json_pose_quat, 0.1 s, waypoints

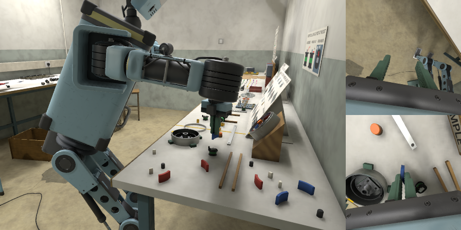R 428 -115 66, 0 0 -100, 69 -72 0, 8. L 265 463 169, -1 0 -100, 12 -99 0, 58. Base. Camera 189 -965 385, 8 96 -28, 100 -8 0
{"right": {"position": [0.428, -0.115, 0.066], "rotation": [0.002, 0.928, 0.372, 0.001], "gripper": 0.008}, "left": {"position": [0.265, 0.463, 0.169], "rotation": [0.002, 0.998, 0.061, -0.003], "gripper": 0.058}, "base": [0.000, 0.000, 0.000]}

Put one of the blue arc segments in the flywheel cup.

{"right": {"position": [0.411, -0.110, 0.092], "rotation": [0.002, 0.890, 0.455, 0.001], "gripper": 0.000}, "left": {"rotation": [0.003, 0.998, 0.058, -0.004]}}
